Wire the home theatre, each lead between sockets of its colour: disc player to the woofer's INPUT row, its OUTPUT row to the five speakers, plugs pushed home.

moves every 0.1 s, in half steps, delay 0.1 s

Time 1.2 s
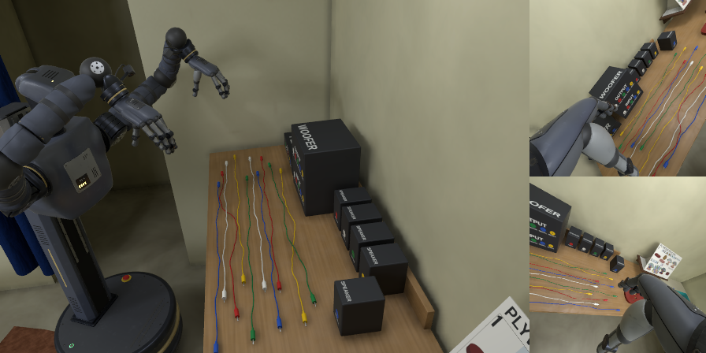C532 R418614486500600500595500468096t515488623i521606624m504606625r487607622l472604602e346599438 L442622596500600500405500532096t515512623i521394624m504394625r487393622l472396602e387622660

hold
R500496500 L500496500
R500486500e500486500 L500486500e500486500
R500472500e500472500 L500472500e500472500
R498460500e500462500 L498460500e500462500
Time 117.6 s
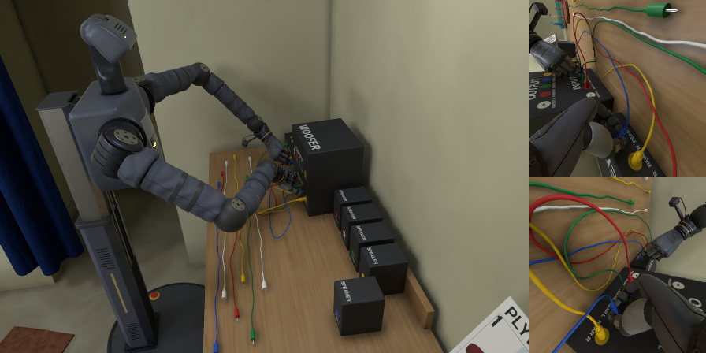C532 R517711562572570502478520595004t516534624i516562626m507545563r490543556l478542551e466660464 L511717630569570520492480598003t513467624i516441626m506455563r490457556l478459551e424620654

Rt499496501i499503500m500499507r500498507l501498505 Lt502504500m500501507r500502507l501502506
Rl500499503 Lt501501500i499498500
Ri500499500r500500504l501498504 Lm500500503r500500504l501500502
R496492499m500500502r500500502 L496492499i500501500m500500502r500500502l500500502
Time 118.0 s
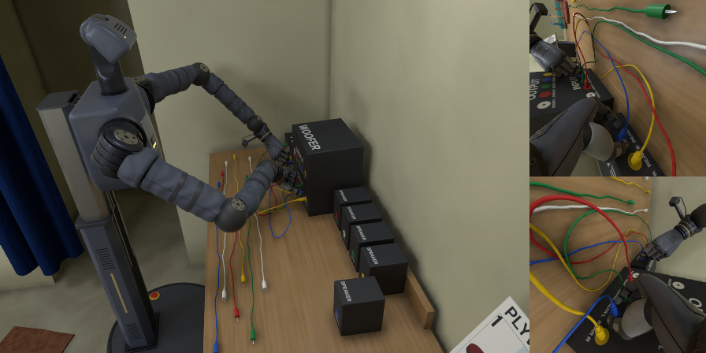C532 R517711562572570502478520595011t515529624i515567625m507543570r490541562l478540556e466660464 L511717630569570520492480598012t515472624i515434625m506457570r490459562l479461556e424620654

R490480498t500501500m500500504r500499503l501499503 L490480498t500498500m500500504r500501503l500500503
R483472489500502500500t500504499i500496499 L484472500498498500500t501496499i501504499
R477470478500506498500t501516496i502485496m499500500r500500499l500501500 L478470501498494498500t501484496i502515496m500499500r500500499l501500500
R473474463502514498500t500505499i500496499m499500501r500500501l500500501e489506464 L473474504498486498500t501495499i501504499m500499501r500500501l501500500
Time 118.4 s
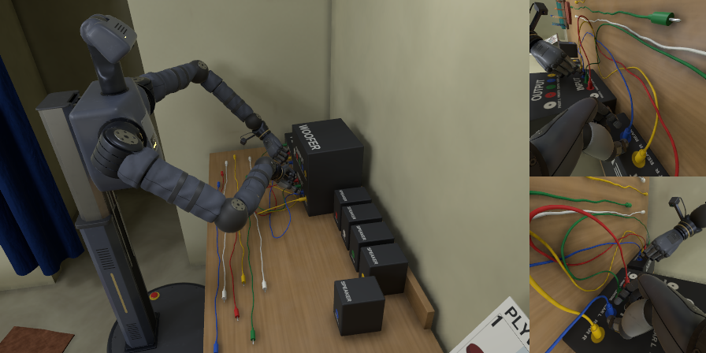C532 R515708562572570502478520596010t515529624i515565625m507543573r490540565l479539559e466659462 L509714630569570520492480598010t515470624i515435625m507457573r490460566l478461559e422617656

R470482449502524498500t501515495i502487495m500500498r500500498l500501499 L472480508498478498500t501486496i502513496m500500498r500500498l500500499
R471490437502530498500t500493502i499507502m500500502r500500501l500500501 L472486510496472497500t500507502i499493502m500500502r500500501l500500501
R474494433505534497500t500503499i500497499m500500499r500500499l500500499 L470490511497468495500t500497499i500504499m500500499r500500499l500500499
R476496433505536497500t500502500i500498500m500500497r500500497l501500497 L470492513497468495500t499509503i498492503m500500502r500500501l500500501
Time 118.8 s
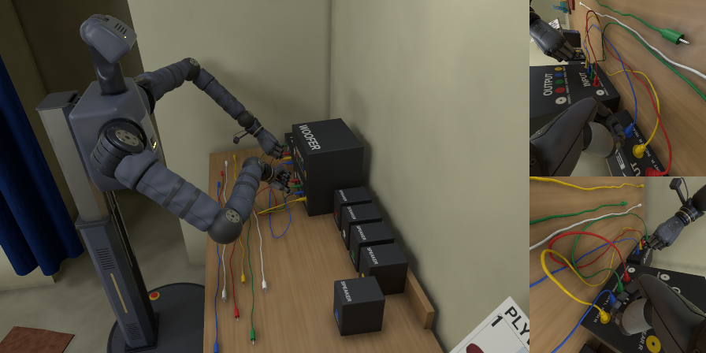C532 R509704551572569492493518598000t516541621i517555622m506543573r490540565l479539559e461663454 L503709632566569529477482596000t516459622i517445623m507457573r490460565l479461559e412616661

R474500433503536496500t499494502i499505502m500500501r500500501l500500501 L469494515497468495500r500500501
R476502433503536496500 L471494518497468495500
R478502434503536496500m500500502r500500502l500500502 L471496518497468495500
R480504432503536496500m500501501r500500501 L473498518497468495500t500501500
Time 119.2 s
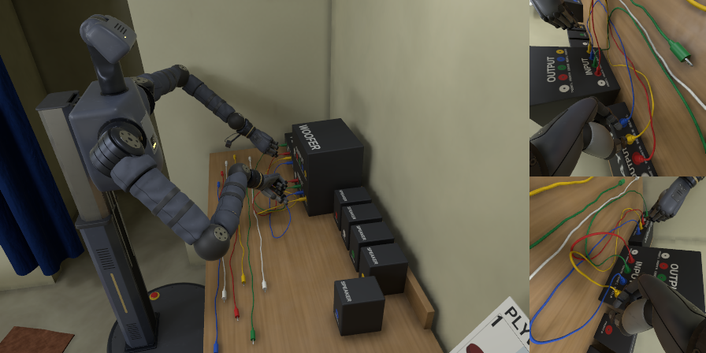C532 R504703536569568476520515597002t515535624i516560625m506543574r490540565l478539559e453669446 L496708636560568543454486587005t515468625i515438626m507457575r490460566l478461559e399623664

R480506432505536497500 L473500518497468495500
R480508432505536497500 L473500516497468495500
R480506432503536496500e469510475 L473502518499468496500
R480508432503536496500e471506475 L475502518499468496500
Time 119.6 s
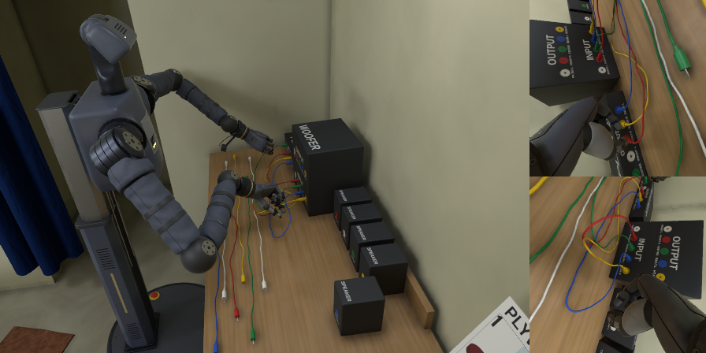C532 R499704520562567460545510589006t515532625i515563625m506544575r490540566l479539559e444673440 L490707640550567554434490574006t515468625i515438626m507456575r490460566l478461559e392627665

R482510432503534496500 L475504518497468495500
R483510430503536496500 L473506518497468495500
R483510430503536496500 L473506518497468495500
R482510432505536497500 L475506520496468497500e502500500
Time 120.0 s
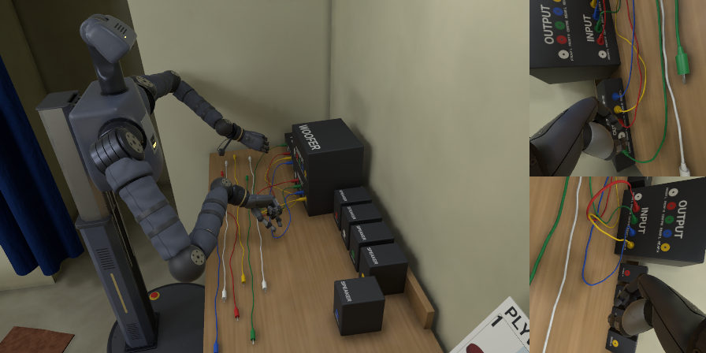C532 R495706505552567447567507574006t515532625i515563625m506544575r490540566l479539559e438674434 L484708644538567564418493556006t515469625i515438626m507456575r490460566l478461559e390629665

R484510433505536497500 L475508520496468497500
R485512431503536496500 L477508521499468496500
R485514431503536496500 L475510518499468496500
R485514431503534496500e477496478 L475510518497468495500
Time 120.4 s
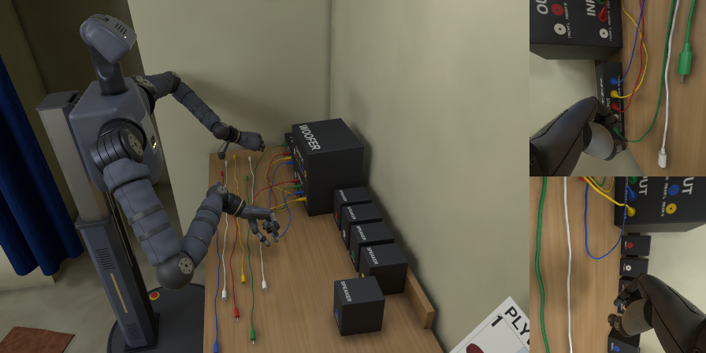C532 R490709489538568437585503553006t515532625i515563625m506544575r490540566l479539559e431675429 L478710649524568569406497535007t515469625i515438626m507456575r490460566l478461559e390630664

R484516431503534496500e479494479 L475512518496468497500
R486518431505536497500e477494480 L477514521496468497500
R486520431504536499500 L479516521497468495500
R487522441502532498500 L481518519499470496500
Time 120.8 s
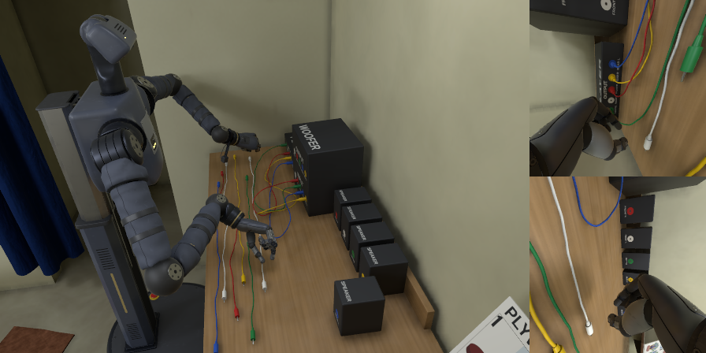C532 R486712474522569431596499530006t515532625i515563625m506544575r490540566l479539559e425674424 L472713653509569571401501512007t515469625i515438626m507456575r490460566l478461559e391632664

R489524454502528498500 L484524514498474498500
R494520473502518498500 L491520509498482498500
R500510490500508498500 L497510504
R500502500 L498502502500498500500
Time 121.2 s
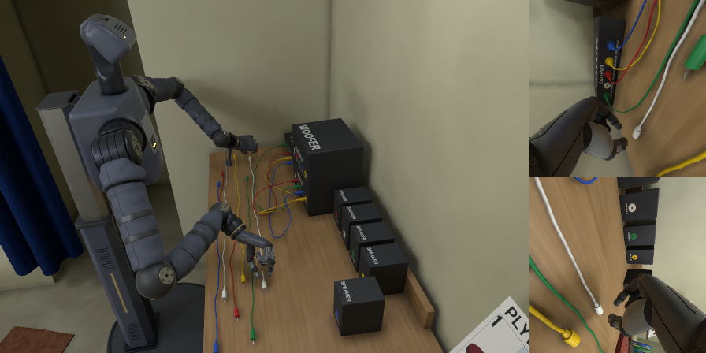C532 R484717464509571430599497510006t515532625i515563625m506544575r490540566l479539559e421674422 L468717657497571571400503493007t515469625i515438626m507456575r490460566l478461559e393636662

hold
hold
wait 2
R500498502
hold
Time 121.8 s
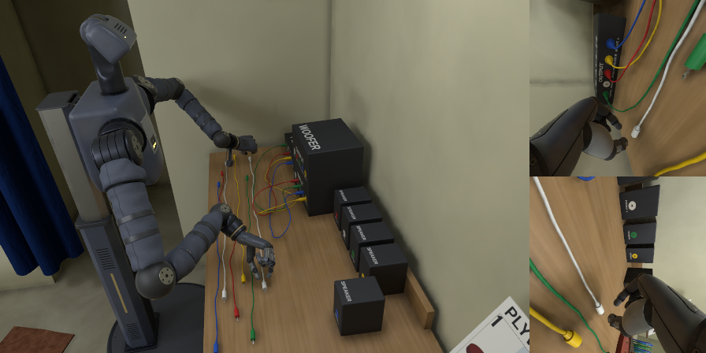C532 R484717464509571430600497509006t515532625i515563625m506544575r490540566l479539559e421674423 L468717657497571571400503492007t515469625i515438626m507456575r490460566l478461559e393636662

hold
R500504500 L500502500
R500518500 L500516500
R498534500 L500532498
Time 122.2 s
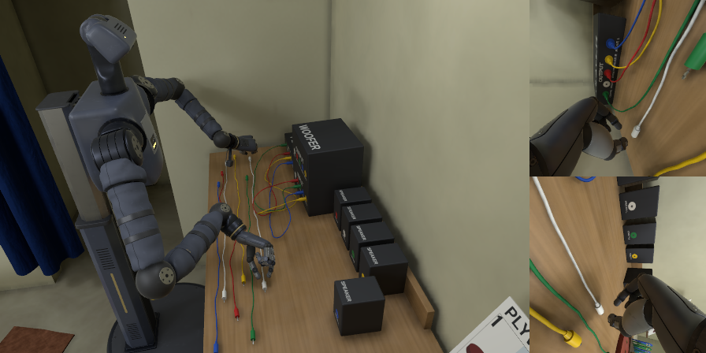C532 R484717464509571430600497509006t515532625i515563625m506544575r490540566l479539559e421674423 L468717657497571571400503492007t515469625i515438626m507456575r490460566l478461559e393636662

R498538498 L500536500
R500530500 L502532500
R500520500 L500522500
R500514500 L500512498
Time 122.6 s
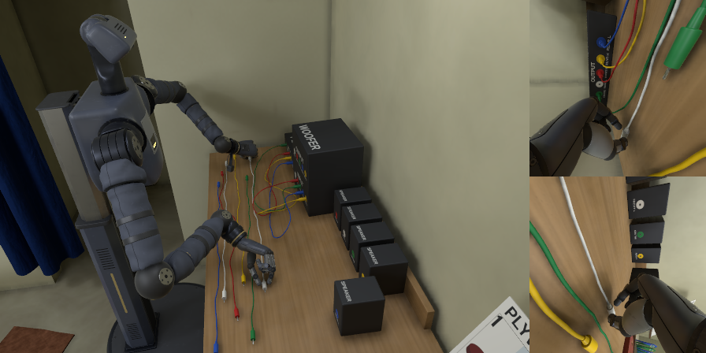C532 R484724464509570430600497509006t515532625i515563625m506544575r490540566l479539559e420676424 L468724657496571571400503492007t515469625i515438626m507456575r490460566l478461559e395640661

L498506500
Rt502499500 Lt502500500
Rt503499500i500499500
Rt503505500i501496500 Lt502496500i501505500
Rt502505500i500495500 Lt502495500i501506500
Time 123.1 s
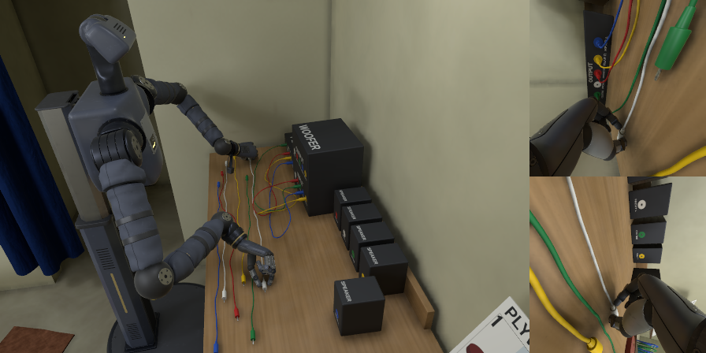C532 R484725464509570430600496509007t513531624i515563625m506544575r490540566l479539559e420676425 L468725657497570571400504492006t513468624i515437626m507456575r490460566l478461559e396641660

Ri501495500 Li501507500
Rt502506500i501493500 Lt501495500i501509499
Ri501492499 L498506502500498502500t501499500i501507499
Rt502503499i501494498 L498506502t502494498i502510497m500500499r500500499
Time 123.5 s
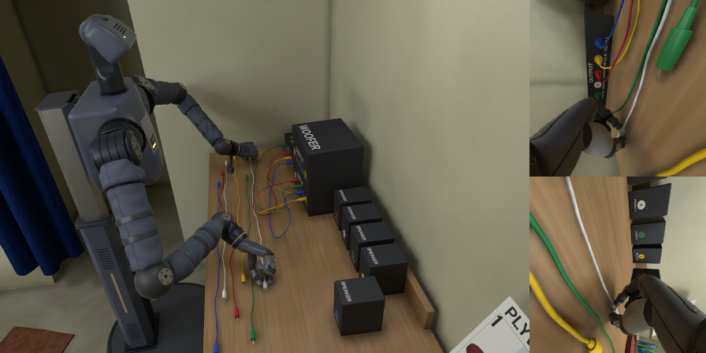C532 R484725464509571430599496509002t514535625i515561627m506544575r490540566l479539559e420676425 L468725657497570571400504492002t514465625i515440627m507456575r490460566l478461559e396641660

Rt502508497i502489496m500500498r500500499l500500499 Lt502489496i502515495m500500497r500500497l501500497
Rt503513495i503484494m500500497r500500497l500500497 Lt502485495i503518493
Rt503514495i503483494m500500497l501500497 L498504502m500500497r500500497
R496496501t502514495i503483494m500500497r500500497 L496496501500502502500t502485495i503518493m500500497r500500497l501500497
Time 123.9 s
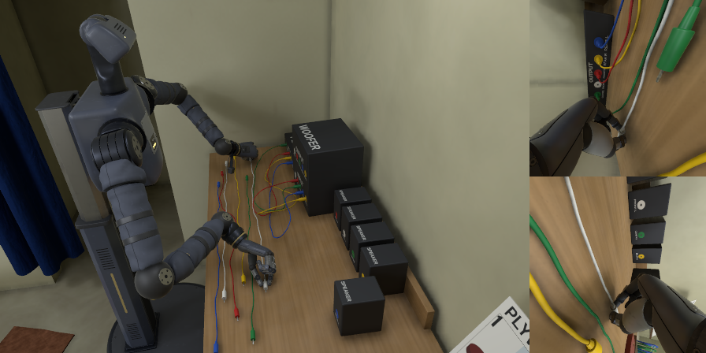C532 R484725464509571430599496509000t514537624i515560626m506544573r490540565l479539558e420676425 L468725657497570571400504491000t514464624i515441627m507456572r490460564l479461557e396641660

R496484510499496504500m500500497r500500497l501501498 L496486499499506504500m500500497
R498470526500486502500t502511496i503485495m500500497l500500498 L500478500501514504500t502487496i503515495m500500497r500500497
R497462544500476500500t501507498i501490497m500500497r500500497l500500498e517492497 L502474500503522505500t502491498i502510497m500500497r500500497l500500498
R496460562500470500500t501506498i501492497m500500497r500500497l500500498 L500476502503528505500t501493498i501509497m500500497
